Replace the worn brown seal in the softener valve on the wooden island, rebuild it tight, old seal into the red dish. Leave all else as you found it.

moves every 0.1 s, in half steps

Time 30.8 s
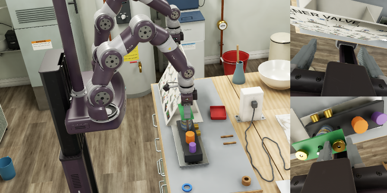C532 R520738577499600500484500401035e479625568 L515706666499600500506500400094e457612656

R499500498500606500500e507496502 Le501502502
R497500500500606500500
R497498500502606499500
R497498500502606499500
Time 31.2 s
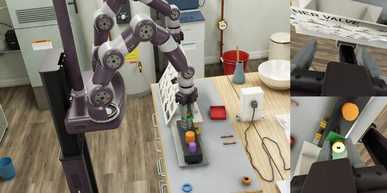C532 R520738577499600500426499433035e480624568 L515706666499600500506500400094e457612656

R499498498500606500500
R499498498500600500500
R499498498500566500500
R497498500500528500485
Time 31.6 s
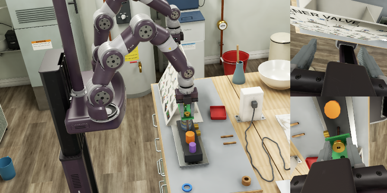C532 R520738577500600500400500500035e480624568 L515706666499600500506500400094e457612656

R497498500500504500500
R497498500500488500500
R497498500500450500500
R497498500500414500500
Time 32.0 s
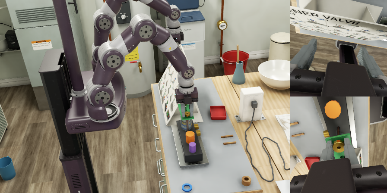C532 R520738577500600500400500491025e480624568 L515706666499600500506500400094e457612656

R497498500500396500492
R497498500500394500500
R497498500500394500500
R497498500500392500500
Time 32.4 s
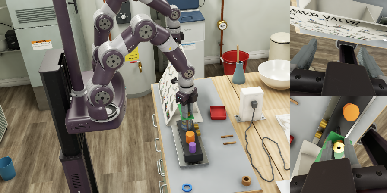C532 R520738577500600500435500424025e480624568 L515706666499600500506500400094e457612656

R497498500502392499500
R497498500502394499500
R496498498499394498500
R496498498499392498500
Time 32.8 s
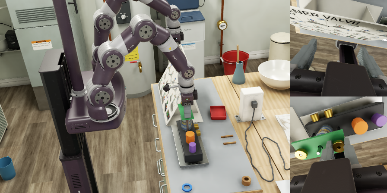C532 R520738577500600500497500400025e480624568 L515706666499600500506500400094e457612656

R496498498500394500500
R496498498500394500500
R496498498500392500500
R496498498500392500500
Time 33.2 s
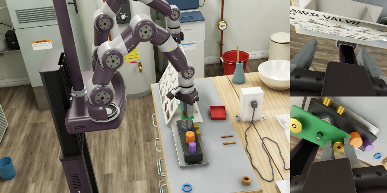C532 R520738578500600500575500434025e480624568 L515706666499600500506500400094e457612656

R496498498499394498500
R496498498499394498500
R496498498500392500500
R498498497500392500500
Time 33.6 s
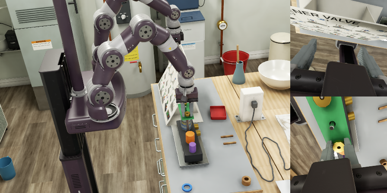C532 R520738578499600500600501496025e479624568 L515706666499600500506500400094e457612656

R498498497500392497500
R498498497500394497500
R498498497499394498500
R499496498500400500500
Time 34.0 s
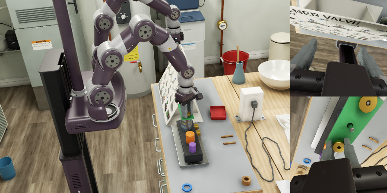C532 R520738577500600500567500575025e479624568 L515706666499600500506500400094e457612656

R499496498500436500500
hold
R497498500502496499500
hold
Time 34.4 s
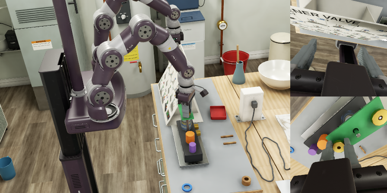C532 R520737577500600500543500590025e479624568 L515706666499600500506500400094e457612656

R499498498500500500500
R499498498
hold
R497496500
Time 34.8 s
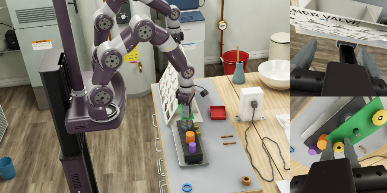C532 R520737577500600500543500590025e479624568 L515706666499600500506500400094e457612656

R497482500
R500468497500504500500
R515460490500520500500
R535462480500542500500
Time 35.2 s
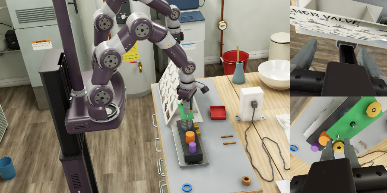C532 R521732577500600500548500588025e477622567 L515706666499600500506500400094e457612656

R558476470500566500500
R574492462500584500500
R576506461500592500500
R571518465499592498500
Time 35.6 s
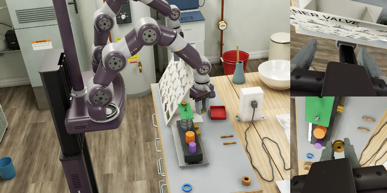C532 R537730569499600500591500541025e484626563 L515706666499600500506500400094e457612656

R561542470499578498500
R547566476499560498500
R532592483500534497500
R518610491500512497500
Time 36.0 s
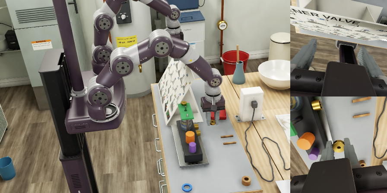C532 R547746564499600500600501505025e495639561 L515706666499600500506500400094e457612656

R506620495
R500616497
R497606500
R496588501
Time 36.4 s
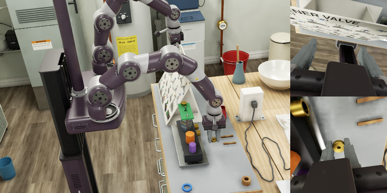C532 R548767564499600500600501505025e503656561 L515706666499600500506500400094e457612656

R496562501
R496538501
R497524500
R497518500
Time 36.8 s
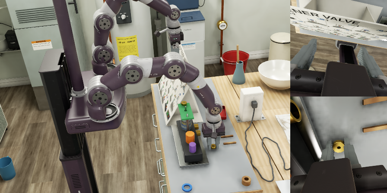C532 R547778564500600500600500505025e506664561 L515706666499600500506500400094e457612656

R498510501
hold
R497500500
hold
R497500500500500500514
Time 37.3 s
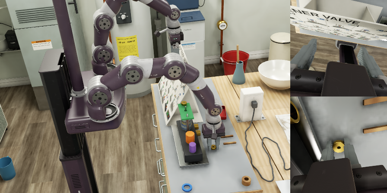C532 R547778564500600500600500506025e506665561 L515706666499600500506500400094e457612656

hold
hold
hold
R497494500
R497480500
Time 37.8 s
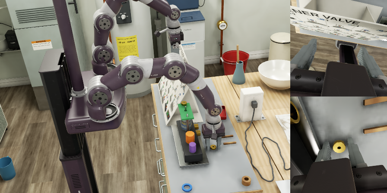C532 R547779564500600500600500506039e506665561 L515706666499600500506500400094e457612656

R498458501
R500424500
R497394500
R497376500
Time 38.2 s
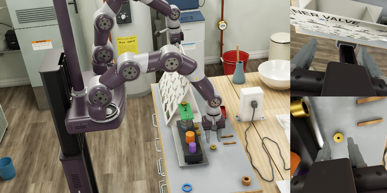C532 R547767564501600500600499506039e502653561 L515706666499600500506500400094e457612656

R496372501
R489372509
R482380519500506503500
R477414526500536503500
